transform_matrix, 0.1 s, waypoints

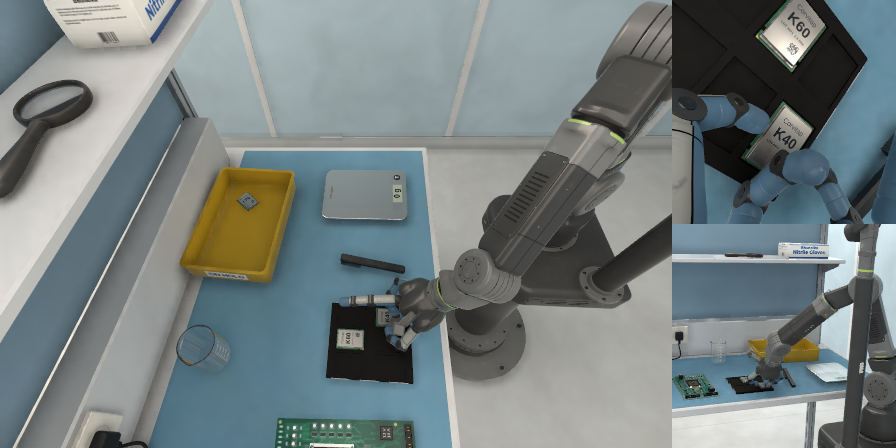R 425 283 892, 56 2 -83, -1 -100 -2, 38, tips 0 -27 133, 115 0 129, 0 27 132, 21 0 95. Camera 467 516 1582, 10 -56 -82, -99 -7 -7
matrix: 0.826 -0.005 0.563 0.425 -0.017 -1.000 0.015 0.283 0.563 -0.022 -0.826 0.892; gripper: 0.038; thumb: 0.000 -0.027 0.133; index: 0.115 0.000 0.129; middle: 0.000 0.027 0.132; ring: 0.021 0.000 0.095

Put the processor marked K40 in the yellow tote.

matrix: 0.827 -0.004 0.563 0.425 -0.012 -1.000 0.009 0.283 0.562 -0.014 -0.827 0.893; gripper: 0.035; thumb: 0.000 -0.025 0.134; middle: 0.000 0.025 0.132
